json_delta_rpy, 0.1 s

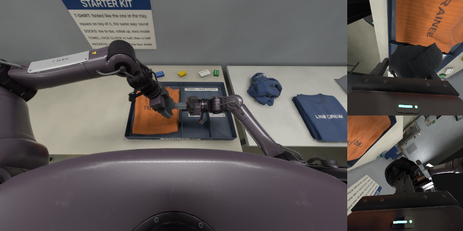R 407 2 243, -2 100 3, -84 -3 53, 2. L 403 29 239, 1 -39 -92, 99 10 -3, 90. Base. Head 0 63. Camera 119 0 713, 45 0 -89, 0 -100 0

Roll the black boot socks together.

{"right": {"position": {"x": -0.1, "y": 0.4, "z": 0.0}, "rotation": {"roll": 0.2, "pitch": -3.7, "yaw": -0.3}, "grip": 0.00}, "left": {"grip": 0.85}}
